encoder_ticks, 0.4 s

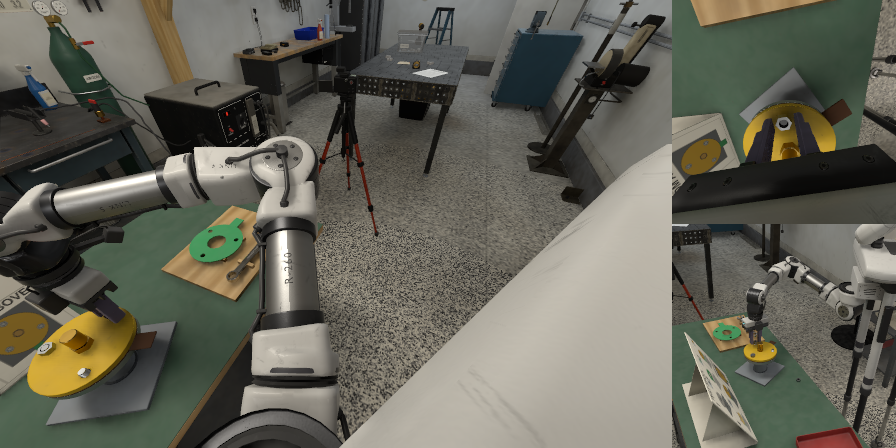R joints 37 109 -88 110 -72 86 127, 670 158 136, 0 0 -100, -81 -58 0, 29. Torso joints 677. Base. Camera 237 -49 574, 59 -43 -68, -59 -81 0
2468,3283,1052,3301,1234,3025,3495,29,677,0,0,2048

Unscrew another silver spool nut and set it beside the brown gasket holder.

2468,3317,1027,3298,1259,2995,3833,14,678,0,0,2048
